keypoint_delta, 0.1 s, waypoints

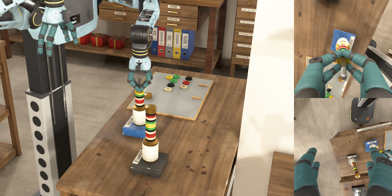R -287 501 1304, 0 100 0, 52 0 86, 112, tips 19 -66 131, 19 66 131, -19 66 131, -19 -66 131. L -23 747 1493, -1 100 0, -100 -1 9, 0, tips 20 5 127, 19 -7 128, -19 -11 129, -19 13 131. Base. Camera 953, 0 47 88, 100 -1 0

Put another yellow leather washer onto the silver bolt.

R500500500500500500500500500t500500500i500500500m500500500r500500500 L500499499500500501500500501t499504501i500501498m500505497r500492495 B500500500
